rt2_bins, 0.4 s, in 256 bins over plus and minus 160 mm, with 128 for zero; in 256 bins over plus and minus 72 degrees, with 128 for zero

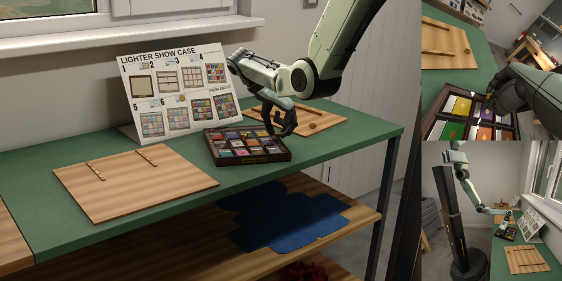R 233 -456 52, 0 0 -100, -100 0 0, 15, tips 20 41 147, 31 75 149, 7 74 149, -14 52 68. Base. Camera 339 965 629, 7 -91 -40, -100 -8 1

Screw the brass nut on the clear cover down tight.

0 128 128 128 128 128 154 219 125 110 134 129 136 130 128 135 131 128 128 128 128 128 128
